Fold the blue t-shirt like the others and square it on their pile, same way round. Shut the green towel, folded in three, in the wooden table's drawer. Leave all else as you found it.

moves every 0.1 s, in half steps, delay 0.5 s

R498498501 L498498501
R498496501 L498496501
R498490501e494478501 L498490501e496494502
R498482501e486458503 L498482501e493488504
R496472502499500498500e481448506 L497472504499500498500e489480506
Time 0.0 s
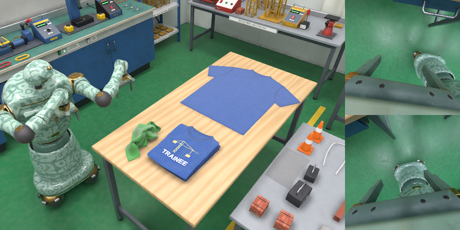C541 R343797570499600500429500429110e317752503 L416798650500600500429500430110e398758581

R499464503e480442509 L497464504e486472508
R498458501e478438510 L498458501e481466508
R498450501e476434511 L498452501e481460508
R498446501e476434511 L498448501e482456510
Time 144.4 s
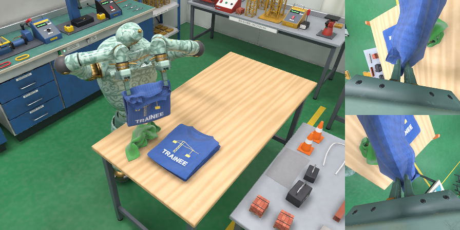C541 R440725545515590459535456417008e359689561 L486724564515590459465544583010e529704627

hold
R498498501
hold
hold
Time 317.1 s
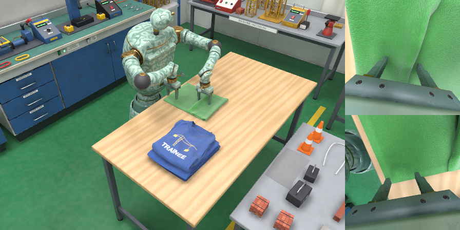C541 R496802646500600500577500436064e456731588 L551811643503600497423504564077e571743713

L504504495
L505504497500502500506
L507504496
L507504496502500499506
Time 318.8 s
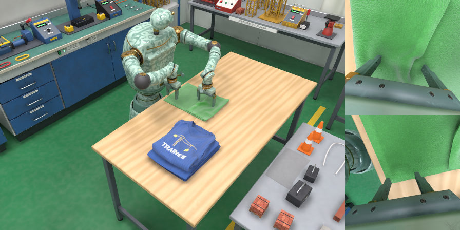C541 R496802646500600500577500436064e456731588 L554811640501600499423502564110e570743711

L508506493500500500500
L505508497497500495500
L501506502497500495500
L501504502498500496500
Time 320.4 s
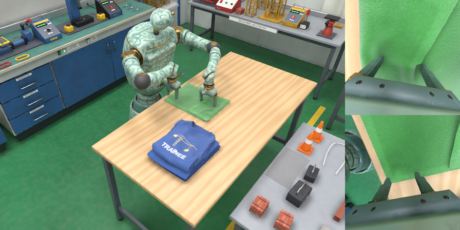C541 R496802646500600500577500436064e456731588 L557811638502600498423503564104e569744709

hold
hold
L503496501
L503486501503500501500
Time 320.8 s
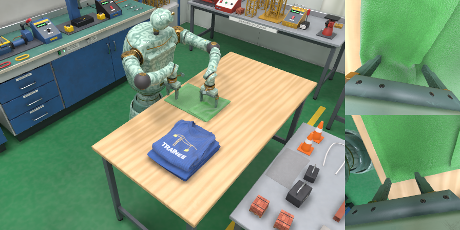C541 R496802646500600500577500436064e456731588 L558811637502600498423503564109e568744709

L499474503504500503500
L496464505502500504494
L490460519
L484462534501500502494
L477468549
L472474558500500500494
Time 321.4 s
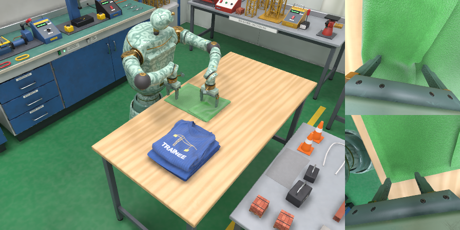C541 R496802646500600500577500436064e456731588 L558807637501600500423501564106e568743709

L471484559
L470494557503500501496
L470498555
L472500554500500500494
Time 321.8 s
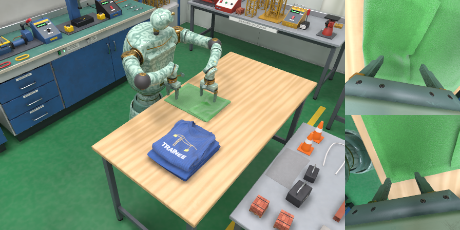C541 R496802646500600500577500436064e456731588 L555800645500600500423500564092e572737714

L472500554
L470502555501500502496
L470502555
L470502553503500501494
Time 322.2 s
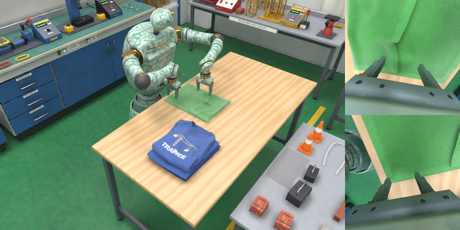C541 R496802646500600500577500436064e456731588 L549798655500600500423500564088e576734722

L470504553
L470506555500500500496
L469506556
L470506555500500500496
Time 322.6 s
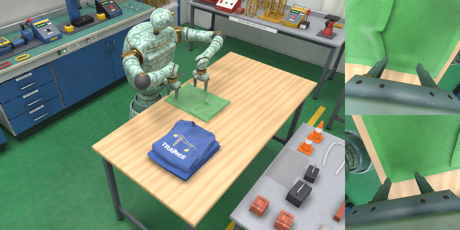C541 R496802646500600500577500436064e456731588 L544799667500600499423500564078e579732730

L470508550
L475508543
L480506531
L488504520
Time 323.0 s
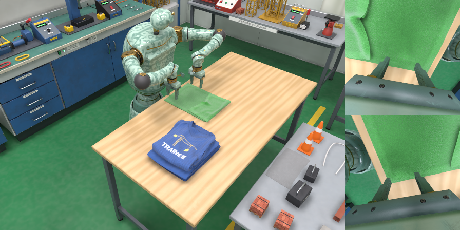C541 R496802646500600500577500436064e456731588 L537800678500600499423501564068e581732736

L494500510
hold
hold
hold
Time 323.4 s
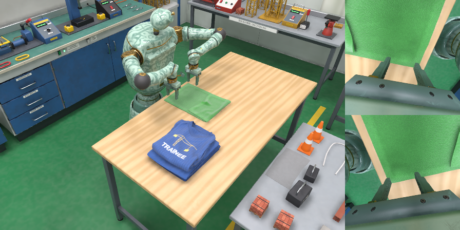C541 R496802646500600500577500436064e456731588 L532801687500600499423501564064e581732739

R496504500 L498506501
R494510501 L499512503
R493520499 L500520504
R492526498497500499500 L498526505499500498500
R495530498 L498530505
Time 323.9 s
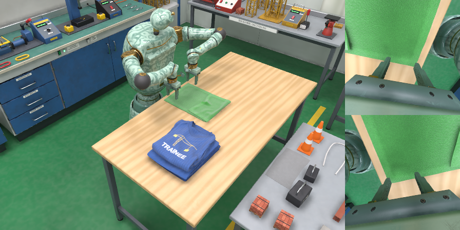C541 R496802646500600500577500436064e456731588 L532801689500600500423500564064e581732740

R497528499 L499528503
R500522500 L500522500
R498516501 L500514500
R498508501
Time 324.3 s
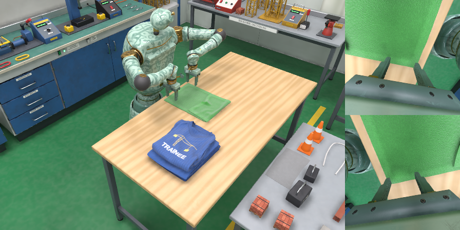C541 R495806646500600500577499436064e456734587 L532806689500600500423501564064e582735740

R498502501500500500497 L500502500500498500497
hold
hold
hold
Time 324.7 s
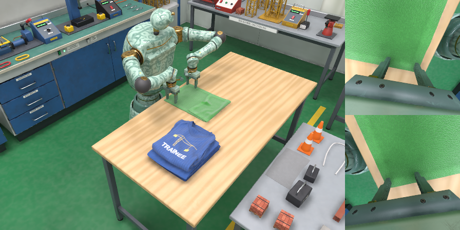C541 R495811646501600499577499436064e456737587 L532811690501600499423501564064e582738739

hold
R500502500
R500504500 L498504501
R500506500
L500504500
L500506500
R500504500
hold
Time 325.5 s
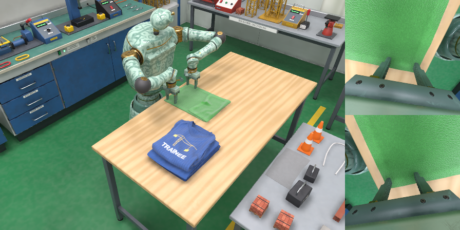C541 R495811646500600499577499436061e456737587 L532811690501600500423501564061e582739739

L500504500
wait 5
R500504500500500500500
R502504499500500500490 L500504500500500500490
R503504496500500500490 L504504498500500500490
R506504494500500500492 L507504496500502500495
R508504493 L509504495
R508504493500500500494 L508504493500500500490
R506504494 L506504494
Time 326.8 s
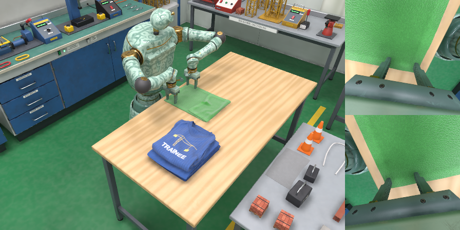C541 R495811646500600500577500436053e456737587 L532811690500600500423500564051e582739739

R506504494500500500493 L506506494500500500493
R507504492 L507506496
R507506492500502500493 L507504496500500500493
R508506493 L508504493
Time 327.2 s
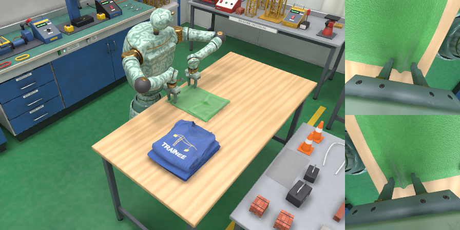C541 R496811645500600500577500436039e456738587 L533811689500600500423500564039e582739740

R506504494499500498493 L508506493500500500493
R508504493 L508506493
R507504492500500500493 L507504496500500500493
R507506492 L507506496
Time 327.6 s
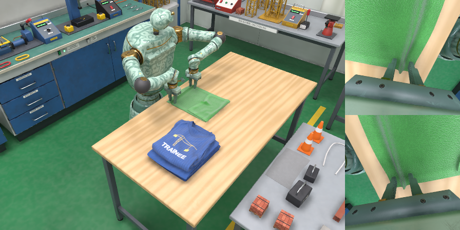C541 R497811644500600500577500436025e456738587 L534811688500600500423500564025e582739740

R506504494500500500496 L507506496500500500496
R506504494 L508506493
R507506492 L508504493
R507504492 L509506495
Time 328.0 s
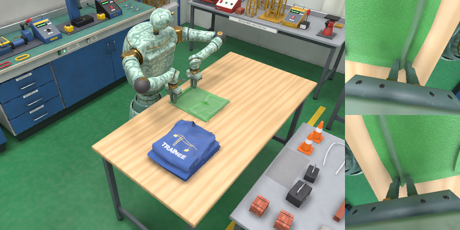C541 R499811643500600500577500436012e455738587 L535811686500600500423500564012e582739740

R506504494 L507506496
hold
R501506497
L502504499
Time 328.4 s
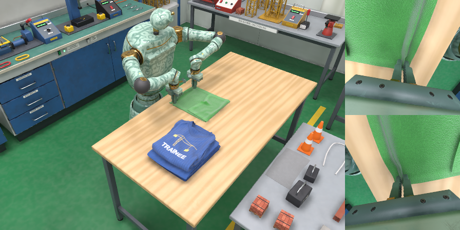C541 R500811642500600501577500436007e455738587 L537811685499600500423500564007e582739740

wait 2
R503500496498500501497 L500498500499500498497
R503492496 L502492499
R504482495 L504480498
R506468494 L504468495
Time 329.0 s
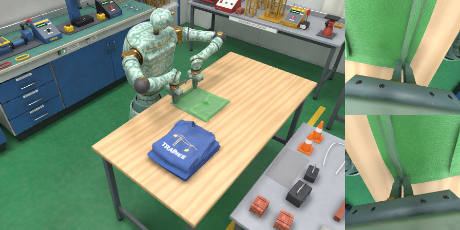C541 R500811641500600501577500436007e455738587 L537811685499600500423500564007e582739740

R508460493 L506462494
R511458492 L511460492
R517460489 L516460487503500501504
R519460485503500501500 L518460483
